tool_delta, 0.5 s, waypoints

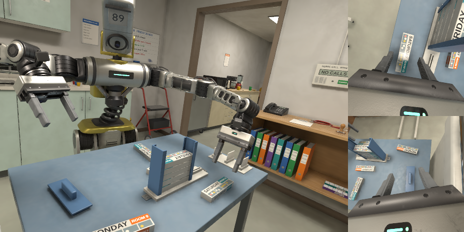R -279 164 487, 62 72 -31, -45 0 -89, 66. L 212 292 599, -29 91 -31, -73 -1 68, 66. Base. Camera 1232, 3 24 97, 99 -13 0

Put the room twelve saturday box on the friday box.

R500500500 L481499564500499502500 B500500500
